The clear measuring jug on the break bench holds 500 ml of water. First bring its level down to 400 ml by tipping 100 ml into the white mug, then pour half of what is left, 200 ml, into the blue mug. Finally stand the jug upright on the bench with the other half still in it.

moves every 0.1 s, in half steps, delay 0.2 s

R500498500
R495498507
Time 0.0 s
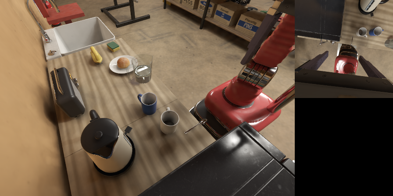C552 R568560309500600500450500586128

R485498513500500500494
R465500531
R444502547500498500489
R429506562
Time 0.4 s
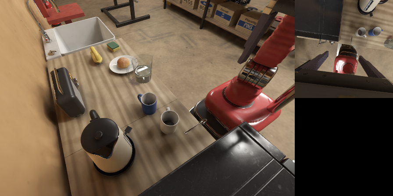C552 R564561312500600500450500586122

R420512569500500502494
R414516574500500502500
R414520574502498502494
R414522572
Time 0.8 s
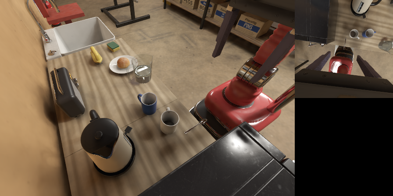C552 R547563326500600499449501586110

R416524572502498502493
R416528572
R416530572502500502494
R416534572
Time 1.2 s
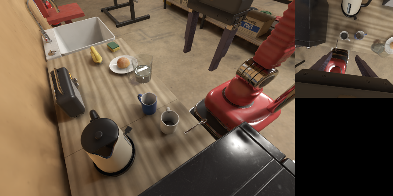C552 R529569341501600500448501585097

R418536571502498502494
R418536569
R418538569500500502494
R418542569500500502500
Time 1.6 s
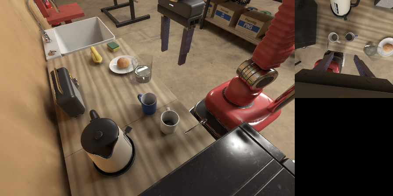C552 R512577356501600500447500585085

R420544569502498502494
R420546567502498502500
R422546567502498502494
R423550565
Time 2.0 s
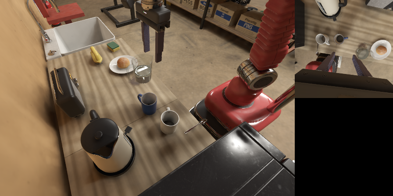C552 R495586371501600500446501584073

R423552565500498502494
R425556565
R427558563500500502493
R435560556502498500500
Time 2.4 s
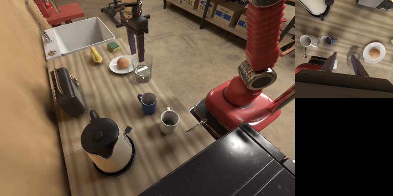C552 R478598385500600499445501584061

R442562549
R457554536500498502500
R476538520
R491520509
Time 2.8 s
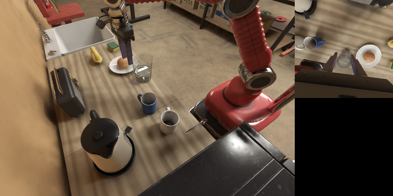C552 R466611395501600500444501583054

hold
hold
hold
hold
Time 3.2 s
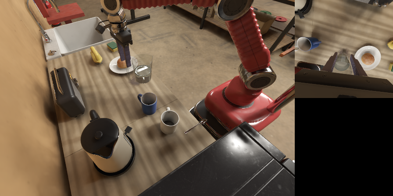C552 R465614396500600500444500583054

hold
R502496500
hold
R502496500
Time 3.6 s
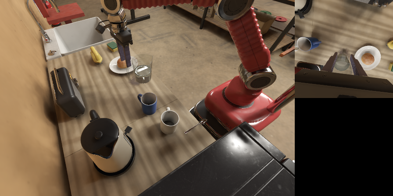C552 R465614396500600500444500583054

hold
hold
R500508502
R502522504500502500500
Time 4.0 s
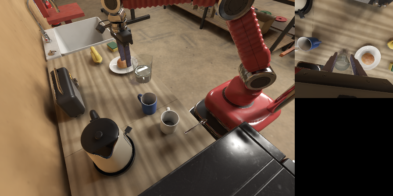C552 R465614396500600500444500583054

R503544506500506500500
R503562506500508500500
R500580504
R500588502500502500493
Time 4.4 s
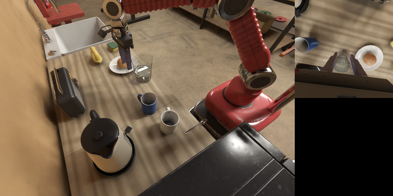C552 R465623397500600500447500585054

R500586502
R502574500500500502488
R500550500
R500530500
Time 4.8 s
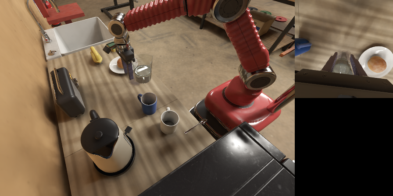C552 R465641398500600500448500585047

R500514500
hold
hold
R500496500500500500460
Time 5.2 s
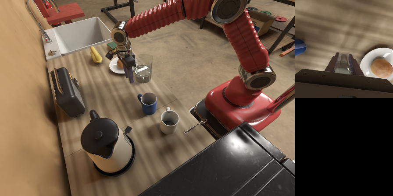C552 R465646397500600500448500585042

hold
hold
hold
hold
